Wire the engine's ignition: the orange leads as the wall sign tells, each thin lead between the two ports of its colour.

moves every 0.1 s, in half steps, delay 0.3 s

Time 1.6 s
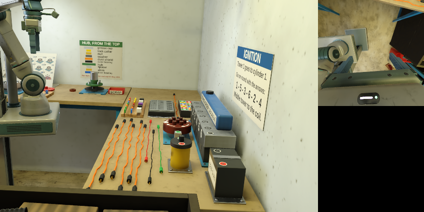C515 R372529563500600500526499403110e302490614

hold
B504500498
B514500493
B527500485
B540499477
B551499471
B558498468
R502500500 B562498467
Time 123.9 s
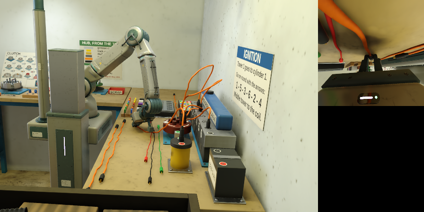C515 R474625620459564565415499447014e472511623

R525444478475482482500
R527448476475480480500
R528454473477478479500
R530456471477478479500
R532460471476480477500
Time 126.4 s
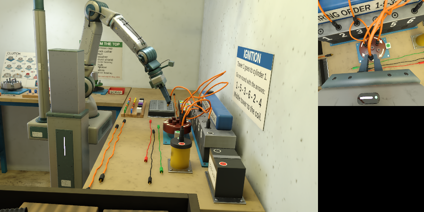C515 R517583588550587495489500401014e424483628

R522530499500494490500
R512516502499496494500
hold
hold
hold
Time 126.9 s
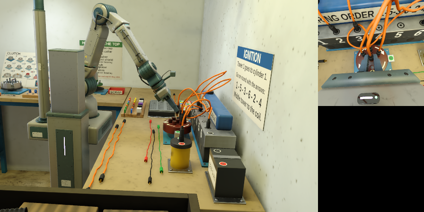C515 R527594586564577499499500400014e435487619

hold
hold
hold
hold
hold
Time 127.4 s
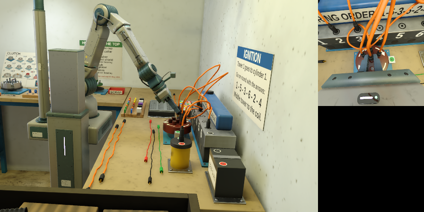C515 R527594586564577499499500400014e435487619

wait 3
R500506500
R500512500
R500514500
R500512500
R498512500
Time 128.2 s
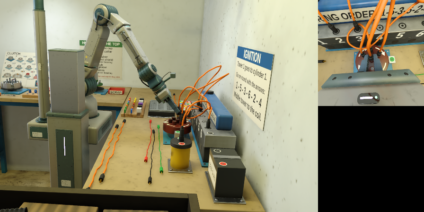C515 R527595586564577499499500400014e436487619

R498512500
R500512500
R500512500
hold
R500510500
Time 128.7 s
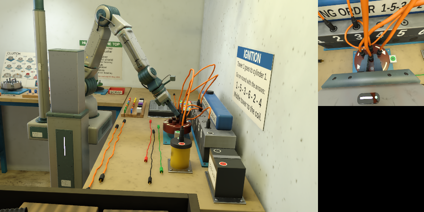C515 R527598586564576499499500400014e438488618

hold
hold
hold
hold
hold
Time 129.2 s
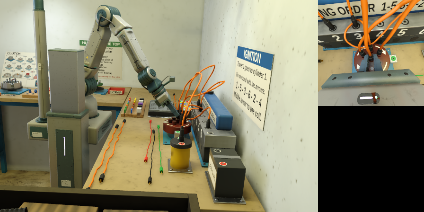C515 R527599586565576499499500400014e438488618

R500514500
R500522500
R500528500
R500532500
R500526500
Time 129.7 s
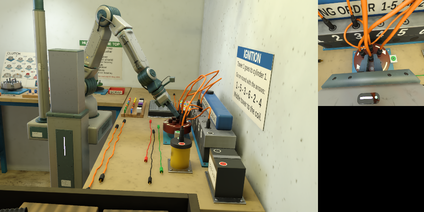C515 R527599586565576499499500400014e439489618

hold
hold
R500512500
R500500500
R500498500
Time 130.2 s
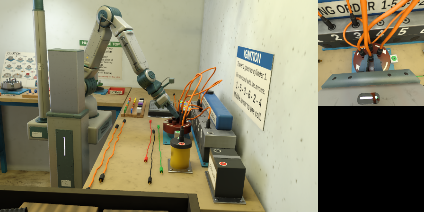C515 R527600586566575499499500400014e440489618

R500496500
hold
hold
R500496500500500500510
R500496500500500500506
